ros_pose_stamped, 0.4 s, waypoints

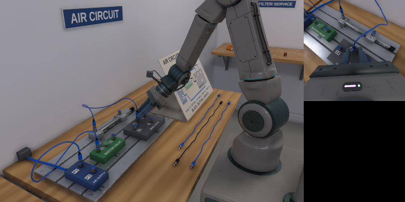R 502 -3 81, 55 45 -70, 65 -76 1, 25. Base. Camera 49 715 516, 44 -80 -41, -88 -48 0
pose: {position: {x: 0.5017, y: -0.0034, z: 0.0808}, orientation: {x: -0.865, y: -0.320, z: -0.364, w: 0.128}}
gripper: {position: 0.0255}
base: {forward: 0.0000, left: 0.0000, turn_left: 0.000}

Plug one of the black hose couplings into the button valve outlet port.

pose: {position: {x: 0.4642, y: -0.0335, z: 0.1467}, orientation: {x: -0.866, y: -0.321, z: -0.362, w: 0.125}}
base: {forward: -0.0004, left: 0.0000, turn_left: 0.000}
